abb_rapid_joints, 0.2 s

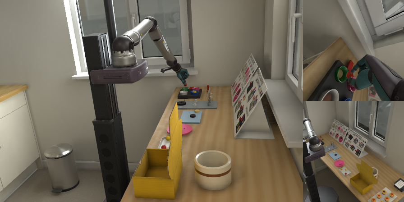R joints -80 77 -8 68 26 -7 -44, 262 648 86, 39 2 -92, -3 100 1, 8, tips 15 29 125, 16 62 126, 6 44 68, -10 41 61, -21 40 55. Torso joints 912. Base. Camera 692 -1523 719, -30 90 -32, 96 28 -10
MoveAbsJ [-80.2,77.1,-8.4,67.6,25.5,-7.2,-44.5], vmax, fine, tool0;
g_MoveTo 8.4;
Set_thumb [15.2,29.4,124.7];
Set_index [15.8,61.6,126.3];
Set_middle [6.5,44.1,68.2];
Set_ring [-9.5,40.6,61.4];
Set_little [-21.4,40.3,55.3];
Set_torso [911.5];
Set_base [0.0,0.0,0.0];

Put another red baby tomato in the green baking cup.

MoveAbsJ [-81.8,78.1,-9.9,66.3,26.0,-6.6,-44.8], vmax, fine, tool0;
g_MoveTo 0.3;
Set_thumb [15.8,35.5,123.5];
Set_index [16.6,55.8,124.9];
Set_middle [6.4,44.0,68.0];
Set_ring [-9.6,40.6,61.3];
Set_little [-21.2,40.3,55.2];
Set_base [0.0,-0.1,0.0];
